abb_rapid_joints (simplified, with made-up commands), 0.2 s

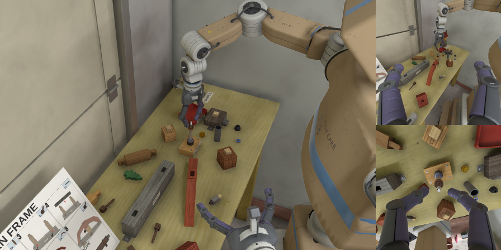R joints 95 39 -114 77 -70 9 -104, 441 -368 146, -1 0 -100, -61 -79 1, 34, tips 0 -25 146, 0 25 146. L joints 1 63 12 135 -48 26 169, 313 179 388, 25 -94 -22, -95 -28 12, 126, tips 0 75 146, 0 -74 147. Torso joints 592. Base. Camera 385 702 1035, 5 -76 -65, -100 -9 3
T_ROB_R: MoveAbsJ [95.4,39.5,-114.3,76.9,-70.4,8.6,-104.5], v10, fine, tool0;
T_ROB_R: g_MoveTo 33.8;
T_ROB_R: Set_thumb [0.0,-25.5,146.3];
T_ROB_R: Set_index [0.0,24.9,146.1];
T_ROB_L: MoveAbsJ [1.3,63.2,11.7,135.2,-47.6,26.2,168.6], v10, fine, tool0;
T_ROB_L: g_MoveTo 126.1;
T_ROB_L: Set_thumb [0.0,74.6,146.0];
T_ROB_L: Set_index [0.0,-74.1,146.5];
Set_torso [592.0];
Set_base [0.0,0.0,0.0];

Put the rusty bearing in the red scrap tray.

T_ROB_R: MoveAbsJ [91.8,38.8,-114.9,74.8,-67.0,7.1,-105.3], v150, fine, tool0;
T_ROB_R: g_MoveTo 33.6;
T_ROB_R: Set_index [0.0,25.0,146.1];
T_ROB_L: MoveAbsJ [1.2,63.2,11.7,135.2,-47.6,26.2,168.6], v10, fine, tool0;
